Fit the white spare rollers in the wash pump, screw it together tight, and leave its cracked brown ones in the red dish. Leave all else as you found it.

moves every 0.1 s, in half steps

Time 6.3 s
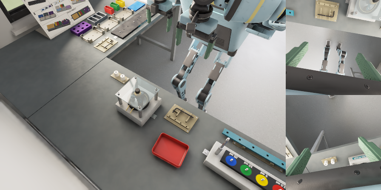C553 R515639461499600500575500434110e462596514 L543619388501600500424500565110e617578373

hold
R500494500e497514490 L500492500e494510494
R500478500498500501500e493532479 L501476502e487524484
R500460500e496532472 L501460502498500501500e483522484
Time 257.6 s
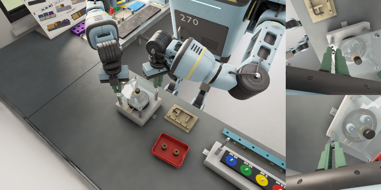C553 R467663378499600501600501506009e450601452 L512660382501600500409501458009e580620351

L498524508e499506503
L500514500
L500504500
hold
hold
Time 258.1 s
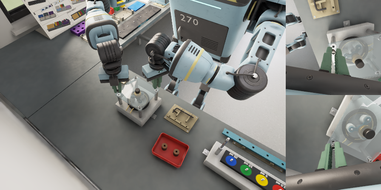C553 R467663378499600500600501506009e450601452 L511663383500600500411500454009e580621351

hold
hold
R500504500 L500504500
R501510502 L498508501
R501512502 L498512501
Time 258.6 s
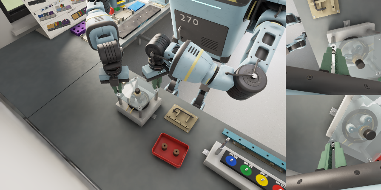C553 R468664378499600500600501506009e450601452 L511664383500600500411500454009e580622351

R499512503 L498512501
R498510501 L499510498
R500508500 L501506497
R501504497 L501504497
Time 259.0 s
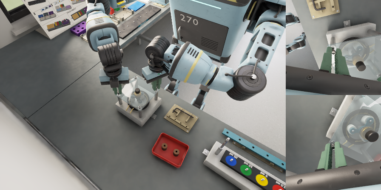C553 R467666378499600501600501506009e450603452 L511666382500600500411500454009e580623351

R499504498 L502504499
L502504499
R500504500 L500504500
R500504500 L500504500
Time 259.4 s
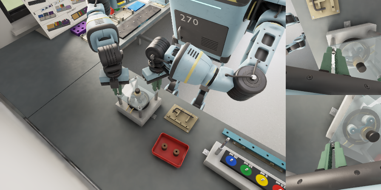C553 R467667378499600501600501506009e450603452 L511667382500600500411500454009e581623351

R500504500 L500504500
R500504500 L500504500
R500504500 L500504500500498500500
R500502500
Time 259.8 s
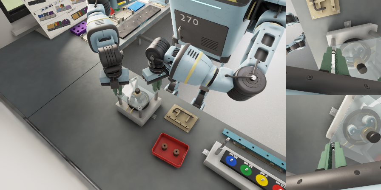C553 R467667378499600501600501506009e450603452 L511668383500600500411500454009e581624352

L500502500
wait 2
R500502500500548500500 L500502500500548500500
R500502500500594500500 L500502500500596500500
R500502500500610500500e500496500 L500502500500612500500e499478494
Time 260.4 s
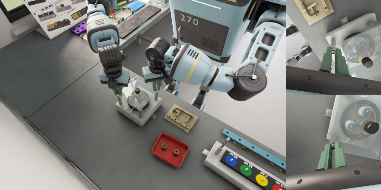C553 R467667378499600501596502471009e450604452 L511668383500600500401500488009e581622351

R500502500498612501500 L500502500500612500500
R500502500498614501500 L500502500500612500500
R500502500499614498500 L500502500500612500500
R500502500499612498500 L500502500500612500500e498482496
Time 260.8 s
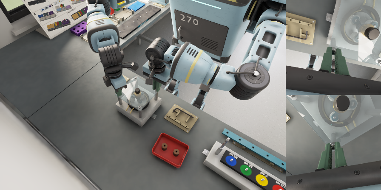C553 R467667378499600500541501409009e450603452 L511668383500600500426500567009e581619350

R500502500500612500500 L500502500500612500500
R498502501500612500500 L500502500500612500500
R498502501500612500500 L500502500500612500500
R498502501500612500500e500496500 L500502500500612500500e499484498
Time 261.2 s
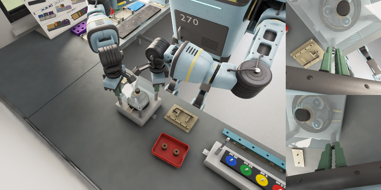C553 R467667378499600501458500409009e450604452 L511668383500600500502500600008e580616350

R498502501500612500500 L500502500500612500500
R498502501501614502500 L500502500500614500500
R498502501501614502500 L500502500500614500500
R498502501500612500500 L500502500500612500500e501488497
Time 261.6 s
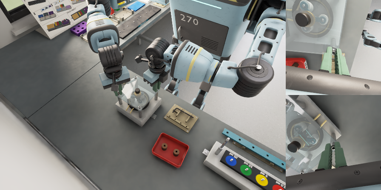C553 R467667378499600501404499473009e450604451 L511668383500600500577500564008e580613349

R498502501500612500500 L500502500500612500500
R500502500500614500500 L500502500500612500500
R500502500501612502500 L500502500500612500500
R501502502501612502500e500494500 L500500500500612500500e499488498
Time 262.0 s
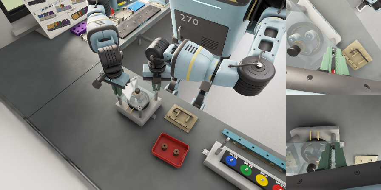C553 R467667378499600501416499555009e450604451 L511668383500600500599500484008e580611349

R501500502500612500500 L500500500500614500500
R501500502500612500500 L498500501500614500500
R500500500500614500500 L498500501500612500500e500490500
R500500500500614500500 L498498501501612502500
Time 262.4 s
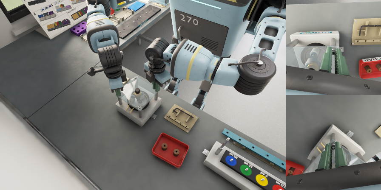C553 R467667378499600501487499599009e450604452 L511668383501600500552500415008e580609349

R500498500500612500500 L500498500501612502500
R500498500500608500500 L500498500500610500500
R500498500500574500500 L498498501500574500500
R500498500500530500500 L498498501500528500500
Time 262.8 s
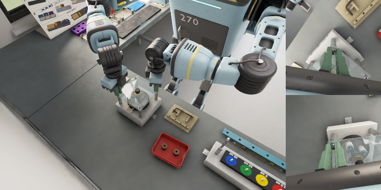C553 R467667378499600501557500582009e450604452 L511668383501600500481500402008e580608349

L498498501501506502500
Le501492497
hold
hold
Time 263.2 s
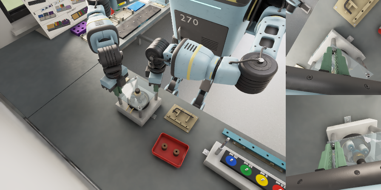C553 R467667378499600501559500581009e450605452 L511668383500600500479501402008e580607348

R500498500500500500510 L498498501500500500510
R500498500498500501508 L498498501500500500507
L500498500
hold
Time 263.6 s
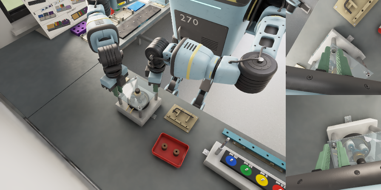C553 R467667378499600500559501581017e450604452 L511668383500600500478500402015e580607349

R500502500502496499500 L502502499500496500500
R500502500502462499500 L500500500500460500500
R501500502500416500500 L500500500500416500500
R501500502500394500500e500492500 L500500500500394500500
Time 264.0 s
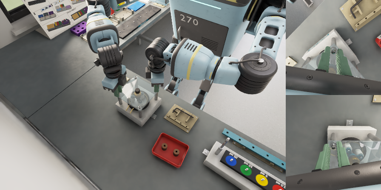C553 R467667378499600501531500595017e450605452 L511668383500600500510500401015e580608348

R500500500500388500500 L500500500500388500500
R499500498500388500500 L500500500500388500500
R500502500500388500500 L500502500500388500500e500504500
R500500500500386500500 L500500500500386500500
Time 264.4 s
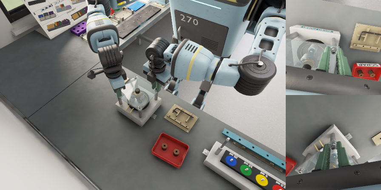C553 R467667378499600501449499586017e450604452 L511668383500600500581500442015e580610349

R500498500500386500500 L500500500500386500500
R500500500500388500500 L500500500500388500500
R500500500500388500500 L500500500500388500500e499504503
R500500500500388500500 L500500500500388500500
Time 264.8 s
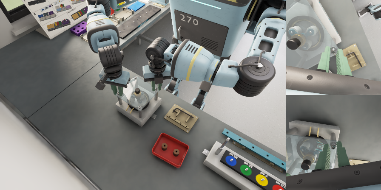C553 R467667378499600501402498518017e450604452 L511668382500600500597500524015e580611349

R500500500500388500500 L500500500500388500500
R500502500500388500500 L500502500502388499500e498510501
R500500500500386500500e498494501 L500500500502386499500
R500500500500386500500 L500500500500386500500
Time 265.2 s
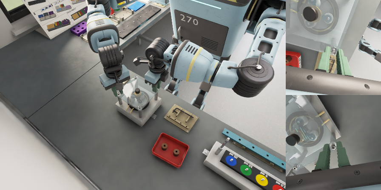C553 R467667378498600500422499437017e450603452 L511668382500600500545500589015e580613349

R500498500500388500500 L500500500500388500500
R500500500502388499500 L500500500500388500500
R500500500502388499500 L500500500500388500500e501508502
R500500500500388500500 L500500500500388500500
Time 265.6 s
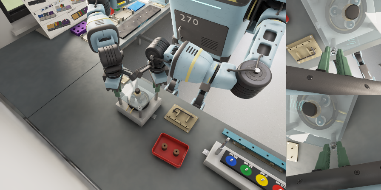C553 R467667378499600501497501400017e450603452 L511668383500600500462500593015e580616350

R500500500500388500500 L500500500500388500500
R500502500500386500500 L500502500500386500500
R499500498500386500500 L500500500500386500500e501514502
R500500500500388500500e501494497 L500500500500388500500
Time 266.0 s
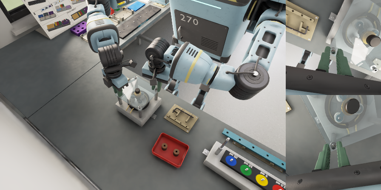C553 R467667378499600500574501432017e450604452 L511668383501600500405501532015e580619350

R500498500500388500500 L500498500500388500500
R500498500500388500484 L500500500500388500484
R500502500502416499500 L500502500500416500500
R500500500500462500500 L500500500500462500500
